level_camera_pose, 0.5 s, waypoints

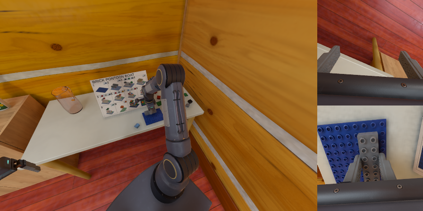R -68 661 550, 0 100 0, -36 0 93, 30. L -537 489 61, 0 100 0, -73 0 -68, 110. Base. Camera 1442, 0 73 68, 100 0 0
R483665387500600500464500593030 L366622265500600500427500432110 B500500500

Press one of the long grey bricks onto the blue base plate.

R482667388500600500463500593001
